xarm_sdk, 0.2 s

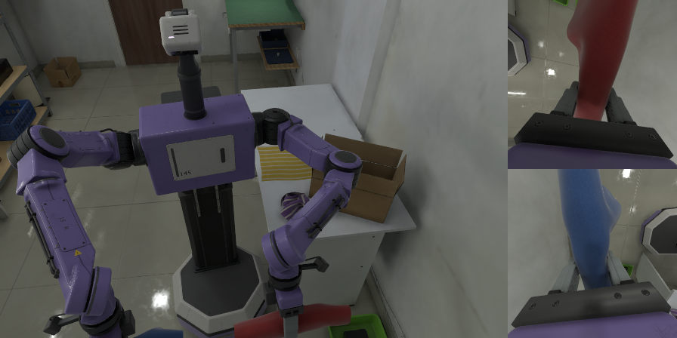R 625 -240 358, 21 2 -98, -98 -8 -21, 50. L 632 111 338, 30 -1 -95, 95 -3 30, 50. Base. Camera 924 -32 1102, -71 17 -68, 24 97 -1
right.set_servo_cartesian([625.3, -239.6, 357.7, -167.9, 0.1, -85.6])
right.set_gripper_position(449)
left.set_servo_cartesian([631.9, 111.3, 338.0, 162.3, 0.1, 87.9])
left.set_gripper_position(450)
base.move(0.0, 0.0, 0.0)

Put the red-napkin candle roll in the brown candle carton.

right.set_servo_cartesian([623.9, -239.6, 359.4, -167.9, 0.1, -85.5])
right.set_gripper_position(359)
left.set_servo_cartesian([630.5, 111.3, 339.7, 162.1, 0.1, 87.9])
left.set_gripper_position(359)
base.move(2.9, 0.0, -0.1)
